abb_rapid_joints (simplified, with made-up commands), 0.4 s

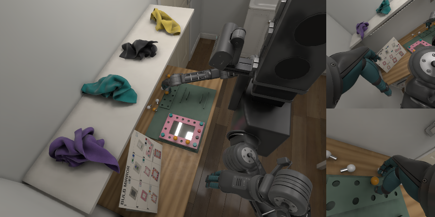R joints 24 35 -36 93 9 -76 65, 583 -295 74, 0 -1 -100, 86 -50 0, 43, tips 15 18 124, 24 75 125, 6 76 125, -10 40 66. L joints 112 134 -24 138 142 -114 23, 72 374 574, 0 0 -100, -100 0 0, 96, tips 15 12 123, 21 -106 124, 4 -106 125, -13 -107 122. Torso joints 661. Base. Camera 159 537 1250, 28 -47 -84, -93 -36 -11
T_ROB_R: MoveAbsJ [23.9,35.1,-36.4,93.3,8.5,-76.4,64.5], v10, fine, tool0;
T_ROB_R: g_MoveTo 42.7;
T_ROB_R: Set_thumb [14.5,17.6,124.3];
T_ROB_R: Set_index [24.1,75.0,125.3];
T_ROB_R: Set_middle [6.1,75.6,125.1];
T_ROB_R: Set_ring [-9.9,40.3,66.1];
T_ROB_L: MoveAbsJ [111.6,133.7,-23.8,138.0,142.0,-113.7,22.5], v10, fine, tool0;
T_ROB_L: g_MoveTo 96.0;
T_ROB_L: Set_thumb [15.1,12.0,123.1];
T_ROB_L: Set_index [21.1,-105.7,124.2];
T_ROB_L: Set_middle [4.0,-106.2,125.3];
T_ROB_L: Set_ring [-12.5,-106.9,121.5];
Set_torso [660.5];
Set_base [0.0,0.0,0.0];

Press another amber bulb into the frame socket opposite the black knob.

T_ROB_R: MoveAbsJ [24.0,33.3,-37.3,89.8,6.9,-73.9,65.0], v60, fine, tool0;
T_ROB_R: g_MoveTo 42.9;
T_ROB_R: Set_thumb [14.6,17.7,124.3];
T_ROB_R: Set_middle [6.0,75.6,125.1];
T_ROB_R: Set_ring [-9.9,40.7,66.0];
Set_base [0.0,0.1,0.0];
